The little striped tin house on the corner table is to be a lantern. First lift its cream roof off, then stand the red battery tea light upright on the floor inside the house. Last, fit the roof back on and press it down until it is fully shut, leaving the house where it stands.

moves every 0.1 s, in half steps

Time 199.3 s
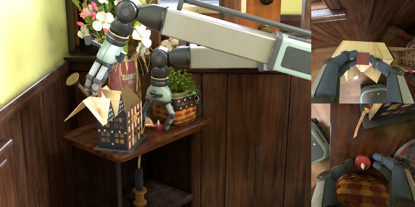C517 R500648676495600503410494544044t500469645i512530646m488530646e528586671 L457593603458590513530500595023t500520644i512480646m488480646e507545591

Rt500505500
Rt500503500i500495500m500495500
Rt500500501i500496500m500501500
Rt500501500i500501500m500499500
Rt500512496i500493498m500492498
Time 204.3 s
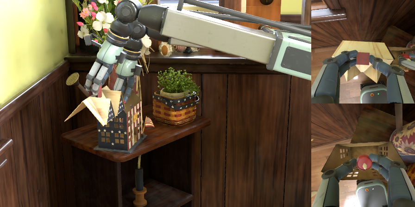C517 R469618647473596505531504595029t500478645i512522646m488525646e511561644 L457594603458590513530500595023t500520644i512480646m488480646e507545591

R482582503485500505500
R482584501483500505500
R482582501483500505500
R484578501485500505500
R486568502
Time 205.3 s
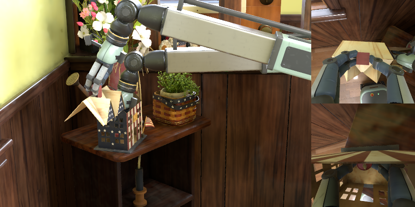C517 R464644647469595493530517594029t500478645i512522646m488525646e508585651 L457594603458590513530500595023t500520644i512480646m488480646e507545591

R500514500
hold
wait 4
Rt500506498i500497499m500494499
Rt500501500i500499500m500499500
Rt500498500i500502500m500502500
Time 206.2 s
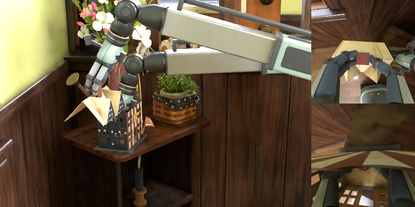C517 R464645647469595493530517594030t500477645i512522646m488526646e508587651 L457594603458590513530500595023t500520644i512480646m488480646e507545591

Rt500496500i500504500m500505500
Rt500494500i500507500m500506500
Rt500493499m500507500
Rt500496500m500507501
hold
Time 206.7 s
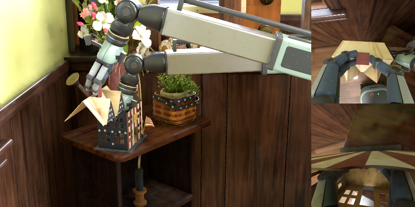C517 R464645647469595493530517594043t500469645i512529646m488530646e508587651 L457594603458590513530500595023t500520644i512480646m488480646e507545591

Rm500506501
hold
R500490500m500506501
R502474500m500506501
R504452499
R510432498502500500500m500496500
R516414497508500497500m500494499
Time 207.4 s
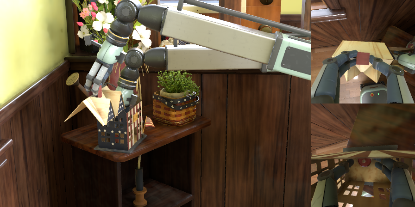C517 R464639647469595493530517594046t500469645i512529646m488536647e508582651 L457594603458590513530500595023t500520644i512480646m488480646e507545591

R522400497514500496500
R526388496519500495500
R526384498521500495500m500498500
R524396498519500493500
R520416499515500494500
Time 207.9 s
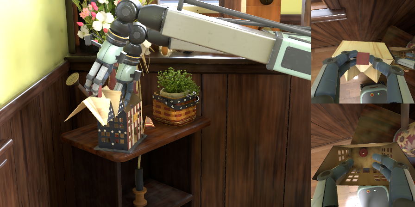C517 R469618647472596504530505595043t500469645i512529646m488530646e511563645 L457594603458590513530500595023t500520644i512480646m488480646e507545591

R514444500
R508468501506500499500
hold
hold
hold
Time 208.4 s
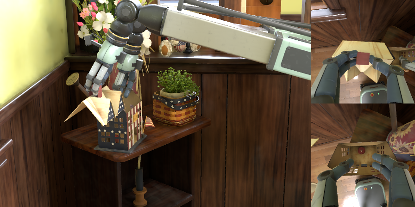C517 R471611647474596509531500595043t500469645i512529646m488529646e511557643 L457594603458590513530500595023t500520644i512480646m488480646e507545591

hold
R520494497500498500500
R541490493500496500500 L503498504
R576480492500492502500 L507498519
R603474498501490504500 L515498540
R619470522501488506500 L524500573
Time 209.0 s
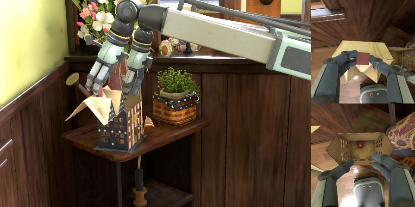C517 R480609646472596508527500596043t500469645i512529646m488529646e522555643 L458594606458590513530500595023t500520644i512480646m488480646e507545593

R623468547501486506500 L533502602498500498500
R621468570501486504500 L540504623
R617470583501486504500 L544504635
R611470586501488504500 L544504637500500498500
R602472581503488504500 L543504631
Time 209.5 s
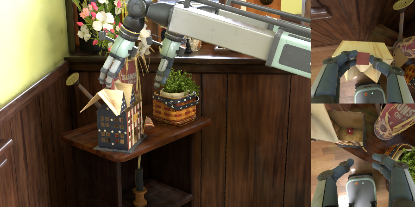C517 R504603658468595505518501598043t500469645i512529646m488529646e548552654 L465595629459590512530501595023t500520644i512480646m488480646e513546614

R583476566503490504500 L536508612
R562484549 L528514585
R537490529500496500500 L516522552
L510530527
L504530510
